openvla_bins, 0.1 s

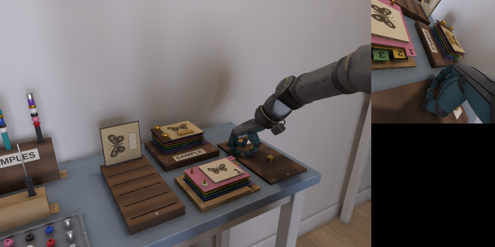R 154 87 772, 2 92 40, -88 -17 44, 3, tips 14 26 90, 16 48 92, 5 36 56. Base. Camera 399, -2 -92 -40

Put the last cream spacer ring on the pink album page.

128 128 128 128 128 128 0 128 128 128 128 128 128 128 128 128 128 128 128
